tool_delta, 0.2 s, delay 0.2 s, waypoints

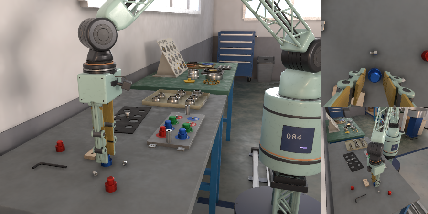R -167 375 803, 0 100 0, -23 0 -97, 43. Base. Camera 1218, 0 29 96, 100 1 0

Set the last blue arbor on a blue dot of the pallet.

R500500500500500499460 B500500500
